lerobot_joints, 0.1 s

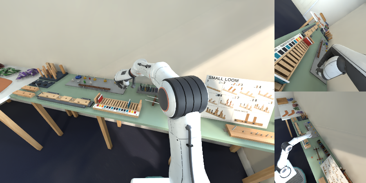R joints -12 25 85 -119 -46 95, 742 265 117, 36 3 -93, 28 95 14, 0, tips 21 54 176, 23 79 178, 9 62 106, -14 57 94, -30 55 85. Torso joints 364. Camera 28 156 643, 78 -1 -62, -1 -100 0
{"j1.pos": -12.2, "j2.pos": 25.1, "j3.pos": 85.5, "j4.pos": -118.9, "j5.pos": -46.3, "j6.pos": 94.9, "grip.pos": 0, "thumb_x.pos": 20.9, "thumb_y.pos": 53.5, "thumb_z.pos": 176.2, "index_x.pos": 22.9, "index_y.pos": 79.2, "index_z.pos": 177.7, "middle_x.pos": 8.9, "middle_y.pos": 61.8, "middle_z.pos": 105.5, "ring_x.pos": -13.9, "ring_y.pos": 57.4, "ring_z.pos": 93.9, "little_x.pos": -30.4, "little_y.pos": 55.4, "little_z.pos": 84.6, "t1.pos": 364.4}

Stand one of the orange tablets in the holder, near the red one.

{"j1.pos": -6.9, "j2.pos": 26.6, "j3.pos": 83.0, "j4.pos": -116.6, "j5.pos": -52.8, "j6.pos": 93.7, "grip.pos": 0, "thumb_x.pos": 20.7, "thumb_y.pos": 53.4, "thumb_z.pos": 176.1, "index_x.pos": 22.6, "index_y.pos": 79.6, "index_z.pos": 177.8, "middle_x.pos": 8.9, "middle_y.pos": 61.8, "middle_z.pos": 105.7, "ring_x.pos": -13.9, "ring_y.pos": 57.4, "ring_z.pos": 94.1, "little_x.pos": -30.0, "little_y.pos": 55.8, "little_z.pos": 85.1, "t1.pos": 364.4}
